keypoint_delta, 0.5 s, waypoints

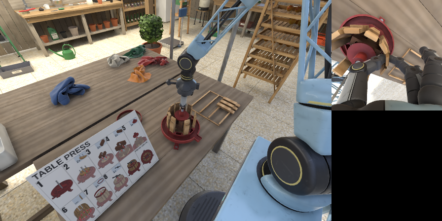R 113 571 651, 3 100 9, 24 -10 97, 2, tips 0 -13 175, 30 94 176, 0 12 178, -30 95 176. Camera 744, 1 70 72, 100 -2 0

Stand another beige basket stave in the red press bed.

R500503501499500501497501493t500513494i500500500m500478489r500500500
